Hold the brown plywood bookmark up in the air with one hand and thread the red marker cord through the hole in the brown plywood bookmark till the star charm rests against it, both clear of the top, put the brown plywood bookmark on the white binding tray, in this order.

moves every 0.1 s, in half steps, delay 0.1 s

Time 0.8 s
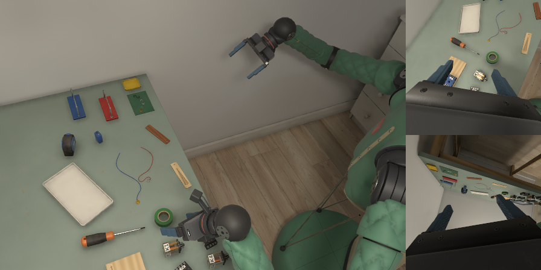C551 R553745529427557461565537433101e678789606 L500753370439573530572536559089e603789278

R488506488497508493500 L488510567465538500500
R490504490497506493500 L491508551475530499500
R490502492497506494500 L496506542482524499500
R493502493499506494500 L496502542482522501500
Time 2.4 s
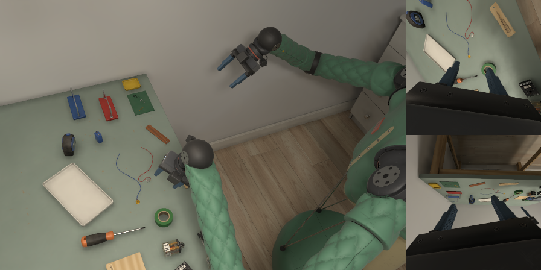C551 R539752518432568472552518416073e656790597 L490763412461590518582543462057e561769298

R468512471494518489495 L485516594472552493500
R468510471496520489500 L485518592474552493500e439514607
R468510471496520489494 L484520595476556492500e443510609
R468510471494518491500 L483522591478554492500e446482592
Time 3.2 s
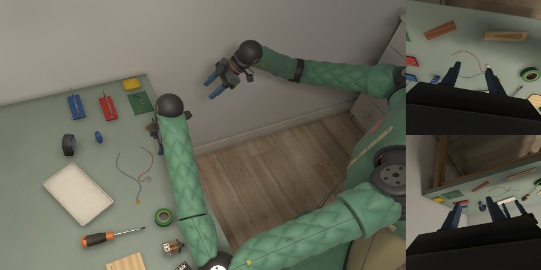C551 R523758505439578485528503404053e633790582 L481774453485599505525509404057e534761337

R476508480497514494497 L485528582487556486500e465476596
R478506480497512494500 L486532584489558484500e471490605
R481506483499512494500 L485536580489556486500e474476599
R485504485499510494500 L486536576491556485500e478476598
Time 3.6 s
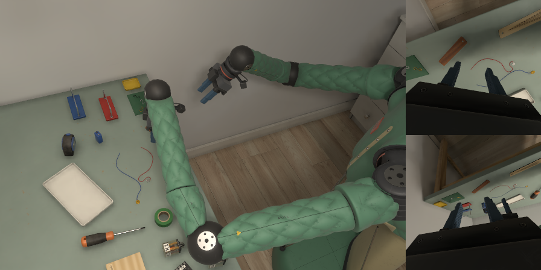C551 R517761501441580489517500402050e626790575 L477782471497600499483498402057e526753354

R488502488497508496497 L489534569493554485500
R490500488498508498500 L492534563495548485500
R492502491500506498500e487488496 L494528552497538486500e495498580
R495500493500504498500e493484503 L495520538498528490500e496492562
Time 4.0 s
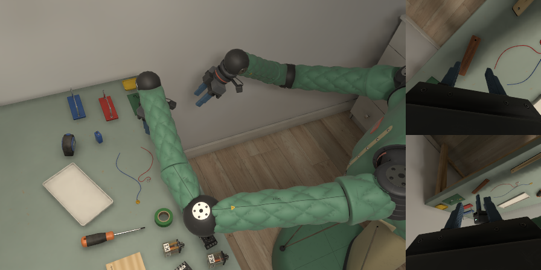C551 R514762498443582492511498401047e621789571 L474790485508599493447498415057e523749373

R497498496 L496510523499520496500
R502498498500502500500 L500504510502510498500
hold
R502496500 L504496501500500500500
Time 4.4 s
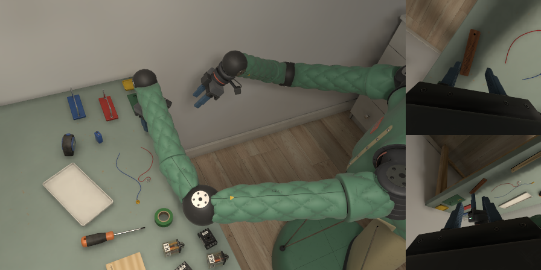C551 R513763497444582493509498400047e620787571 L473793490511599492437500423057e522748380

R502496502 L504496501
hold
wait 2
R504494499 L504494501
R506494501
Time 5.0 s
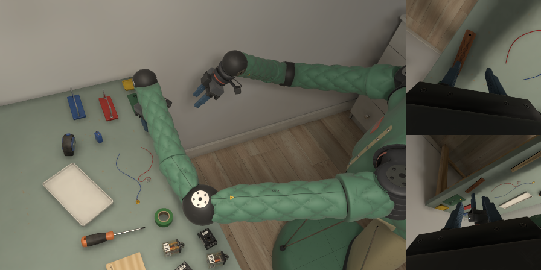C551 R513762497444582493509498400047e620787571 L473793490511599491437500423057e522748380

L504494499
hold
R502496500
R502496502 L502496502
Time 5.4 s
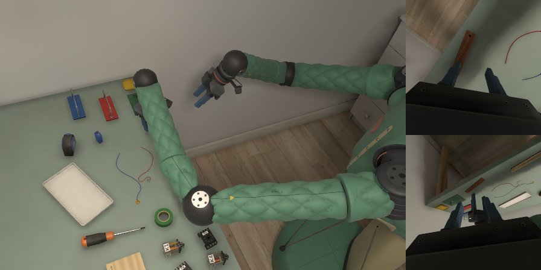C551 R513762497444582493509498400047e620787572 L473793490511599491437500422057e522748380

R506498509500504498500e504494509 L505494505500504500500e497494519
R512498518497510496500e506484521 L508492509500506500500e498486521
R521496533497518494500e513472534 L511492514500508500500e497484525
R527496548496524491500e519460545 L514496518500512500500e497486527
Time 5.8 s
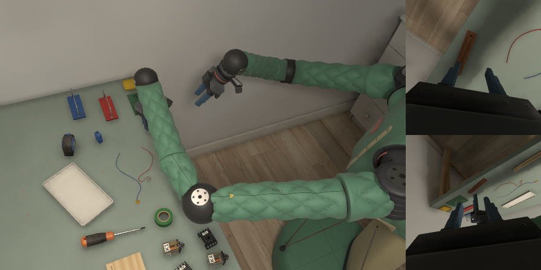C551 R515762500445584495504497400047e621785574 L474792491511599491434500424057e522746381

R534496563496532489500e525446558 L514498518500514500500
R537500568495536487500e528440562 L512496518500514500500
R535498565496536489500e527442556 L514498518500514500500
R529498554498530492500e522452543 L514500518500512500500
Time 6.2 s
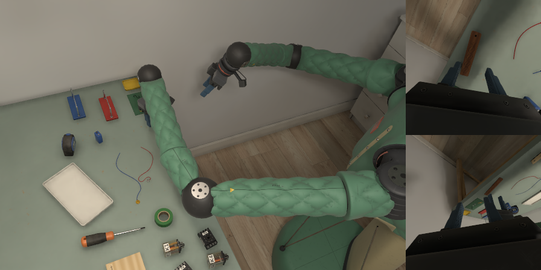C551 R521763513453588505478494402047e626773587 L476792495510599490427500432057e521743383

R521496537499520494500e516464530 L511500514500510500500
R515496524499512496500e509476517 L508500511500508500500
R509496513500508498500e503488507 L505500505
R504498501
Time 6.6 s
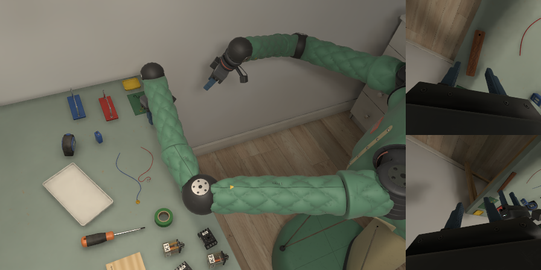C551 R525763521457590511464495407047e630764595 L478793498509599489422500437057e521743386

hold
hold
hold
R502496500
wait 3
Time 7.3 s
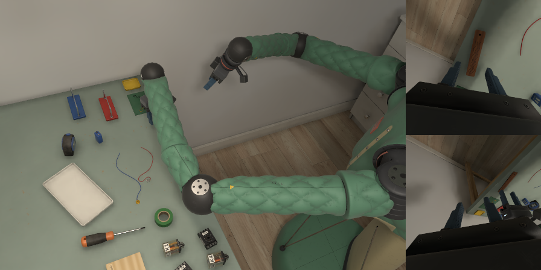C551 R525763521457590511464495407047e631764595 L478793498509599489422500437057e521743386

L502498500500500502481
L504502499
L504506499
L502508500
L502506500
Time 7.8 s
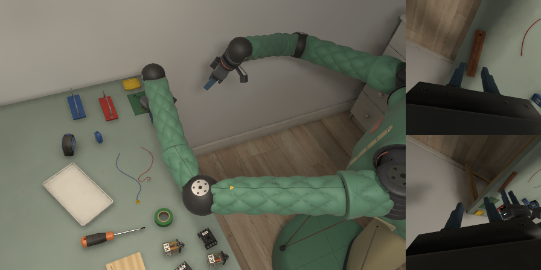C551 R525763521457590511464495407047e631764595 L478794498508599489422500437038e521744386

L502506500
L502506500
L502506500
L502506500
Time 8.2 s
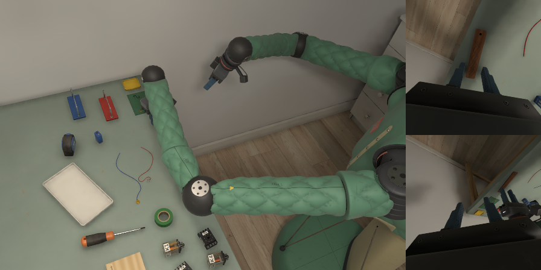C551 R525763521457590511464495407047e631764595 L478797498508599489422500437038e521745386

L502506500
L502506500
L502506500
L504508499
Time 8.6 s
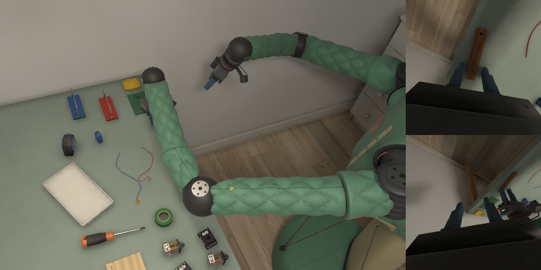C551 R525763521457590511464495407047e631764595 L478799498508599489422500437038e522746386

L504508499
L502506498
L502504498
L502504500
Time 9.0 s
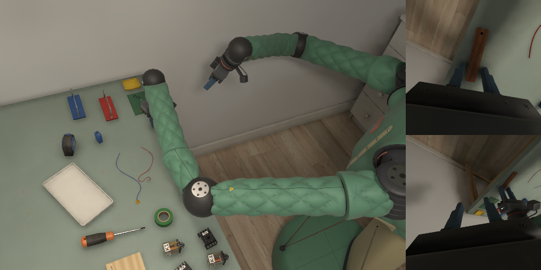C551 R525763521457590511464495407047e631764595 L478801498508599489422500437038e522747386

L502502500
L502502500
L502504500
L502496500
hold
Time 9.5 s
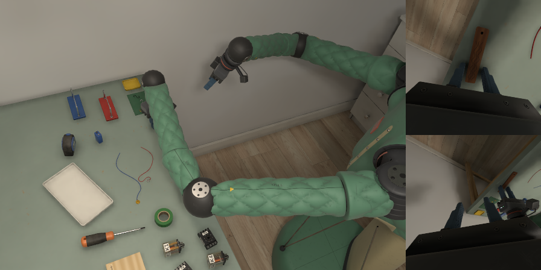C551 R525762521457590511464495407047e631764595 L478802498508599490422500437038e522747386

hold
hold
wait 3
L502498500500500500480
hold
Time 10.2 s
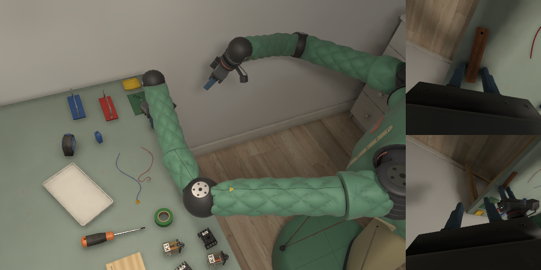C551 R525763521457590511464495407047e631764595 L478802498508599489422500437038e522747386

hold
hold
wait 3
L502494500
L502488498
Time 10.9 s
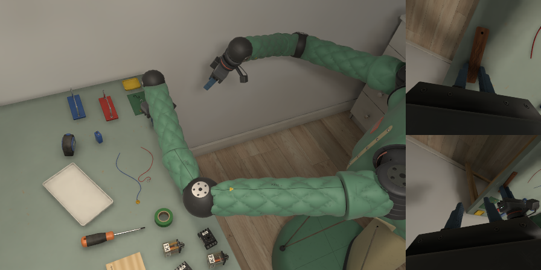C551 R525763521457590511464495407047e631764595 L478802498509599489422500437024e522747386

L501478496500496500500
L498470490500492500500
L492462481500484500500
R502498498 L489456474500476500500
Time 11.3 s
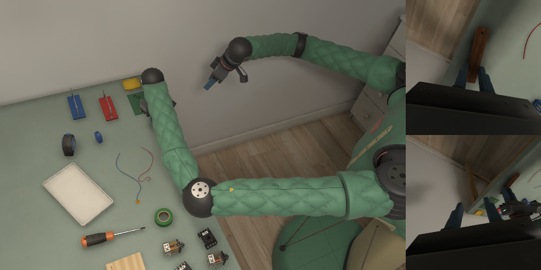C551 R525763521457590511464495407047e631764595 L477797496509599490425500434024e522745385

R494500491500502500500 L483452463500468500500
R484504481500506498500e478484490 L478452451500462500500
R469510465500508498500e462468483 L475456442500456500500
R456516451500512498500e446482462 L469460433500450500500
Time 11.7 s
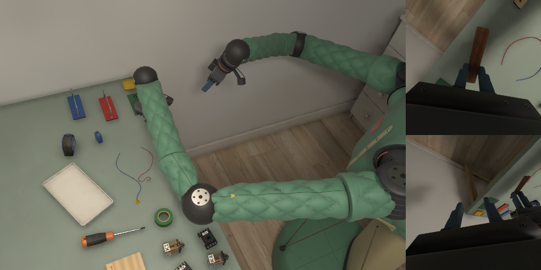C551 R522764518458590512461495408047e628762594 L473788487511599492445500417024e521742378

R443522436500516498500e429500436 L466466429500448500500
R433526425499518496500e422476435 L468470429500450500500
R428526420501518496500e417468426 L466474429500450500500
R428524420502518498500 L466476429500450500500
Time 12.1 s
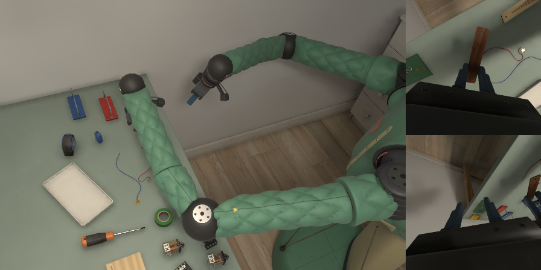C551 R509770504463591517450496413047e614757583 L465781472513599498481500402024e522740365

R425530417500518498500 L466478427498448502500
R425532419500518500500 L468478429498448502500
R428536422502518500500 L469480433500450500500
R430538424502516500500 L470482437500452500500
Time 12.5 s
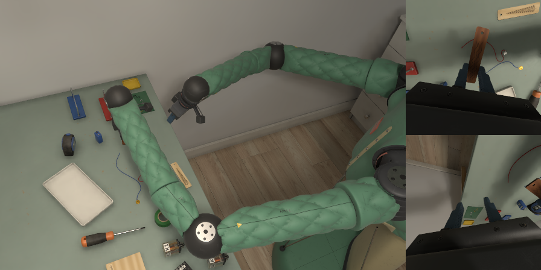C551 R492777485468592523439498421047e598755563 L457777456513599502520500402024e524739353

R431544426500516500500 L470482441500452500500
R438548430500516500500 L476482448500456500500
R449544445500514500500 L482484459500466502500
R461536457500512500500 L486486468500472502500
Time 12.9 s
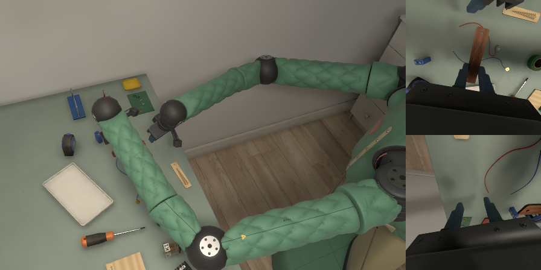C551 R477788469472592527429500429047e586755541 L451774443512599507552500415024e526738345

R476526472500508500500 L492490481500480500500
R487516484500504502500 L496492489498488500500
R495506497500502502500
L502494500
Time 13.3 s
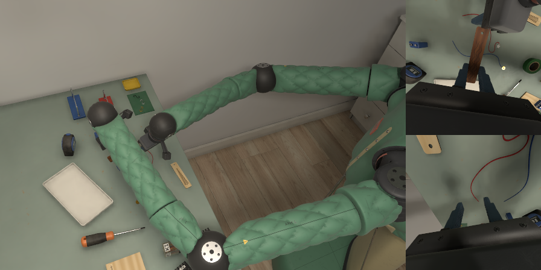C551 R472793464474592529425500433047e583756529 L449773439510599508563500422024e527737341

R502498500
hold
R502498500500500500491
R502500502
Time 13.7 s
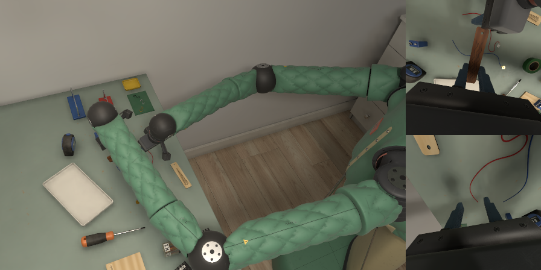C551 R471794463474592529426500433047e582756529 L448773438510599508563500422024e527737341

R501506504500498500477
R500514508 L504494499
R500520510502496500494
R499522506 L502496500
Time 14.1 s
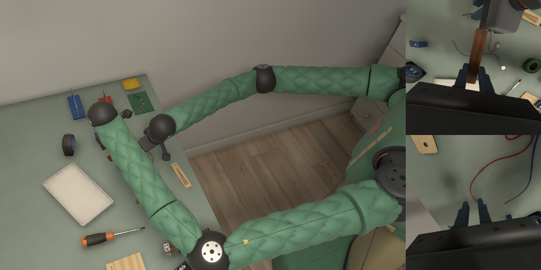C551 R471796465474592529426500432014e583757529 L449773438510599508563500422024e527737341

R500520502500498500500
R502514502
R502508502
hold
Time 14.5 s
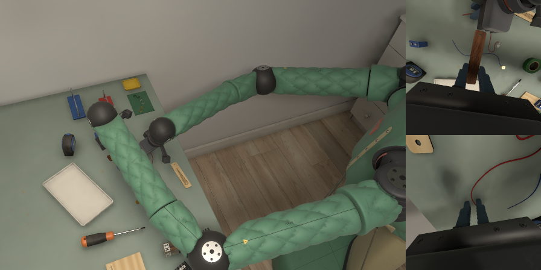C551 R470801465473592529427500431014e583759530 L448773438510599508563500422024e527737341

R504498499500500500486
hold
hold
hold
hold
